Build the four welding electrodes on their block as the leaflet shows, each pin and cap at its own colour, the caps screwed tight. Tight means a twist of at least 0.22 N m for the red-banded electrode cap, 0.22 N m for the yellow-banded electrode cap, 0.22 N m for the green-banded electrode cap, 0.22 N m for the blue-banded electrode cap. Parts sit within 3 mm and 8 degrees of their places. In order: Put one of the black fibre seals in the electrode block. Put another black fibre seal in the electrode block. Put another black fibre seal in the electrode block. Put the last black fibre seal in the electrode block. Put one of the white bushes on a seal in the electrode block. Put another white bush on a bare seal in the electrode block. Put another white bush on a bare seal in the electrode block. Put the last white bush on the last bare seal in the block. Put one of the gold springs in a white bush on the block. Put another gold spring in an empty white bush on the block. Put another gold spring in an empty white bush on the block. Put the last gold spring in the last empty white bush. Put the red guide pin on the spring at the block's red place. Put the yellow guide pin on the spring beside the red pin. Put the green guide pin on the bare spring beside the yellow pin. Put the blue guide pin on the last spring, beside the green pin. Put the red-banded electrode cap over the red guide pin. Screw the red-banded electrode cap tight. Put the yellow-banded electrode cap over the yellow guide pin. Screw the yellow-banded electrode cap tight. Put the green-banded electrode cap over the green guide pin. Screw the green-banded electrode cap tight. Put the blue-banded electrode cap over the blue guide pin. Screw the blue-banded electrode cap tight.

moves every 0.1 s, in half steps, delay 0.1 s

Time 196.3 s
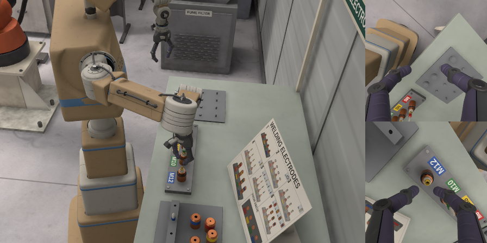C542 R511776507498600501435498576023t500480647i500520647e505680460 L486756654500600500579500562049t500533646i500467647e457664694

R484520396
R484520398
R484520398499500498500
R484520398
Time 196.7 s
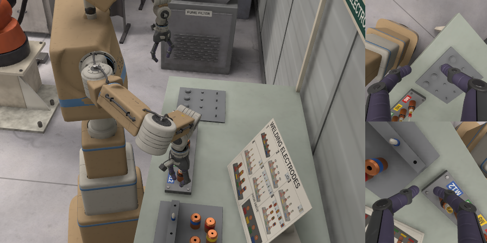C542 R508781482499600501435499576023t500480647i500520647e490683443 L486756654500600500579500562049t500533646i500467647e457664694

R486520406
R489518424
R491514443
R493510464
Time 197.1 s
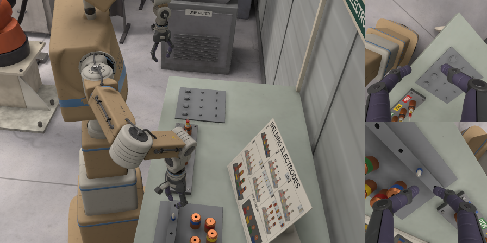C542 R505786463499600501435499576023t500480647i500520647e474685433 L486756654500600500579500562049t500533646i500467647e457664694

R495508478
R496506491
R497502497
hold
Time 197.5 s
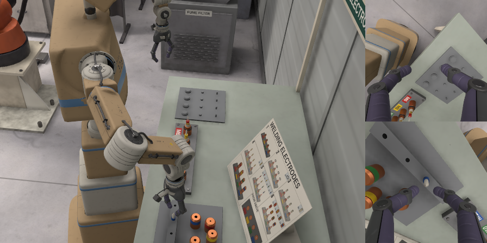C542 R505788459499600500435499576023t500480647i500520647e471686431 L486756654500600500579500562049t500533646i500467647e457664694

hold
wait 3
R500496504
hold
hold
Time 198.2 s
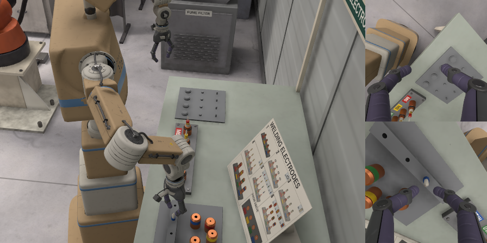C542 R505788459500600500435499576023t500480647i500520647e471686431 L486756654500600500579500562049t500533646i500467647e457664694

hold
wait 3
R496510502499500498500
R496522502
R496528502
